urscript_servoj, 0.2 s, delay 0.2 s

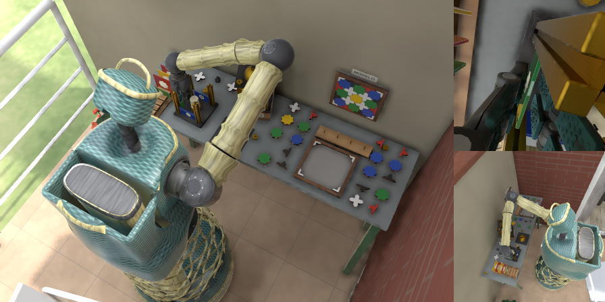R joints 114 9 67 118 -75 -64 -78, 503 158 65, 0 -2 -100, -3 -100 2, 16. Torso joints 617. Base. Camera -401 -694 1678, 40 29 -87, 49 -87 -6
servoj([1.9973, 0.1527, 1.1661, 2.0593, -1.3161, -1.1132, -1.3549])
rq_move(218)
set_torso([0.617])
set_base([0.000, 0.000, 0.0000])

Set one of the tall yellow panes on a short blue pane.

servoj([2.0094, 0.1563, 1.1742, 2.0619, -1.3016, -1.1188, -1.3591])
rq_move(223)
set_base([0.000, 0.000, 0.0001])
